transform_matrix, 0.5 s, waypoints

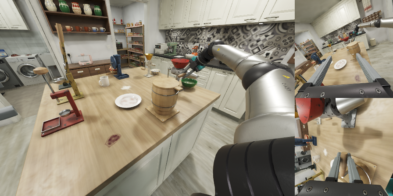R 440 -626 1123, 64 0 -77, -77 0 -64, 19. L 363 68 1252, 29 -96 -7, -92 -25 -31, 80. Camera 80 -55 1345, 67 -52 -53, -61 -79 0
right matrix: 0.002 -0.769 0.640 0.440 -1.000 -0.001 0.003 -0.626 -0.002 -0.640 -0.769 1.123; gripper: 0.019
left matrix: -0.281 -0.916 0.285 0.363 -0.153 -0.251 -0.956 0.068 0.947 -0.312 -0.069 1.252; gripper: 0.080

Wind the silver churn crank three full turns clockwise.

right matrix: 0.004 -0.607 0.795 0.525 -1.000 -0.003 0.002 -0.625 0.001 -0.795 -0.607 1.067; gripper: 0.014
left matrix: -0.281 -0.917 0.285 0.363 -0.152 -0.250 -0.956 0.068 0.948 -0.312 -0.069 1.252
